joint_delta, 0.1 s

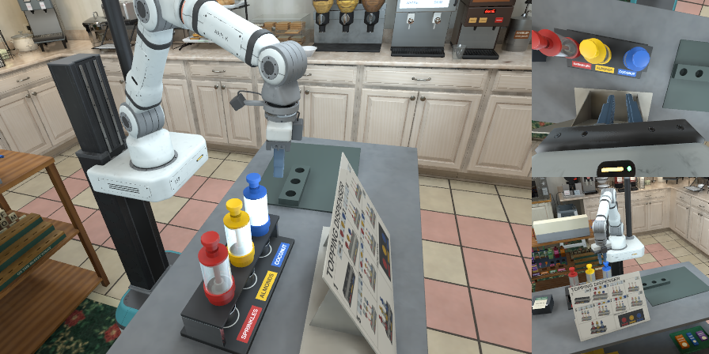R joints 23 31 78 -2 75 144, 600 -231 313, -7 -1 -100, -23 97 1, 20. Torso joints 546. Base. Camera 799 -819 690, -31 78 -54, 94 33 -6

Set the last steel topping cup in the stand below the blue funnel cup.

R500497505500498500540 B500500500
